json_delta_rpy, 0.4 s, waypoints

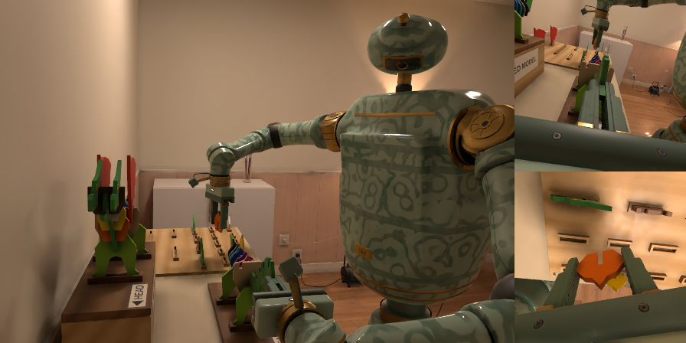R 376 -423 117, 0 -1 -100, 17 -99 0, 51. L 462 144 160, -17 -98 1, -98 17 0, 6. Base. Camera 745 693 428, -40 -91 -12, -92 40 4

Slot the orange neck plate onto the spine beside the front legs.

{"right": {"position": {"x": 33.9, "y": 138.6, "z": 51.7}, "rotation": {"roll": 0.1, "pitch": 0.0, "yaw": 21.6}, "grip": 0.37}, "left": {"position": {"x": 0.2, "y": 0.0, "z": 0.0}, "rotation": {"roll": -0.2, "pitch": 0.0, "yaw": 0.0}, "grip": 0.01}, "base": {"forward": 0.0, "left": -0.1, "turn_left": 0.0}}
